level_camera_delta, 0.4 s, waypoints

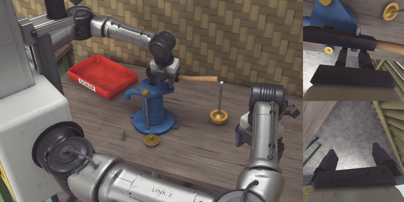R 243 726 701, 0 100 0, 61 0 -80, 94. L 23 829 1175, 6 99 16, 93 0 -38, 31. Base. Camera 1083, -3 62 79, 100 4 0

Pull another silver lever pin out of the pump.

R500500500 L500500500500499500476 B500500500
